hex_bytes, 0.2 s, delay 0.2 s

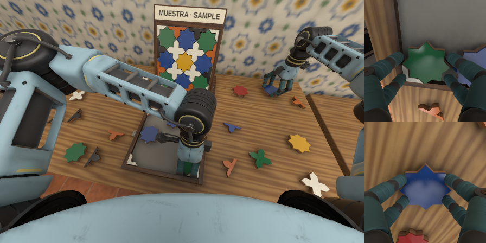R 437 416 453, 0 100 0, 22 0 -98, 50, tips 19 -33 131, 19 34 131, -19 33 131, -19 -33 131. L 19 398 103, -3 99 -15, 17 15 97, 59, tips 19 37 131, 19 -38 131, -19 -38 131, -19 37 131. Base. Head 0 57. Camera 439, 0 84 54, 100 0 0

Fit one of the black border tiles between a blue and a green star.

62589F75B8007FE6DAAEA800800800800800800800800800800800800A0B8777B47E07D86E9BF88007DC80180081E80180081E8018007E2801800800800800800
